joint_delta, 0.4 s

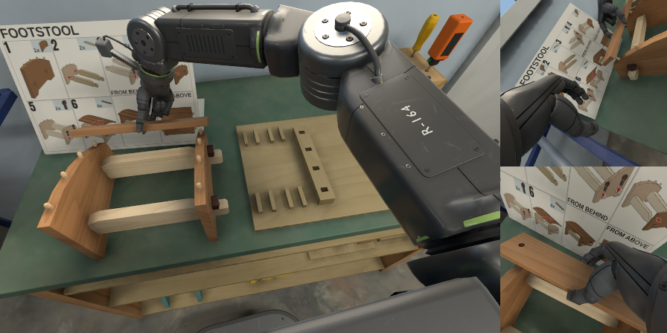R joints 99 0 -105 58 110 -63 72, 573 115 885, -48 44 -76, 83 -5 -56, 51, tips 14 8 105, 20 73 107, 5 71 105, -9 36 47, -18 35 43. L joints 102 71 -96 74 118 -69 -45, 559 416 950, 0 0 -100, -71 71 0, 42, tips 12 -12 104, 20 -67 105, 6 -67 105, -8 -34 55, -18 -33 50. Torso joints 607. Base. Head -13 53. Camera 138 -26 1268, 57 -13 -81, -22 -98 0

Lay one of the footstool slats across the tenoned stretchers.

R497507493522486511498485t500519498i500496500m500485498r500500500l500500500 L500500500500500500500501t500500500i500500500m500500500r500500500l501500499 B500500500 E501500
